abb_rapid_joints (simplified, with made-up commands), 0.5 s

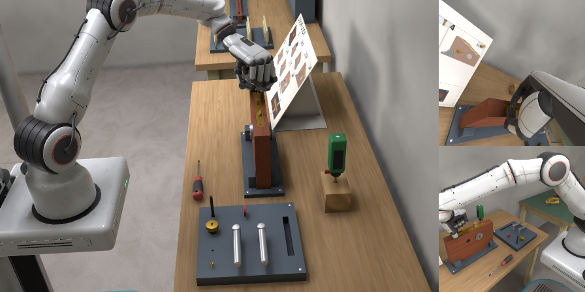R joints -55 44 71 -73 92 69, 564 443 217, -1 -22 -97, 87 -48 11, 0, tips 24 52 154, 26 78 157, 9 62 96, -15 59 85, -31 57 77. Torso joints 567. Base. Camera 504 -978 1021, -4 82 -57, 100 0 -8
MoveAbsJ [-55.2,44.3,71.0,-72.7,91.8,69.3], v10, fine, tool0;
g_MoveTo 0.0;
Set_thumb [24.4,52.1,154.4];
Set_index [25.9,78.2,157.3];
Set_middle [9.3,62.1,95.9];
Set_ring [-14.5,58.5,85.4];
Set_little [-30.9,57.2,77.3];
Set_torso [566.6];
Set_base [0.0,0.0,0.0];

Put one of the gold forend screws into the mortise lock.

MoveAbsJ [-55.2,44.3,71.2,-72.7,91.6,69.7], v10, fine, tool0;
g_MoveTo 0.4;
Set_thumb [24.3,48.8,154.6];
Set_index [25.8,81.7,157.7];
Set_middle [9.3,62.2,96.2];
Set_ring [-14.8,58.6,85.3];
Set_little [-30.3,57.1,77.3];
Set_base [-0.1,-0.1,0.0];
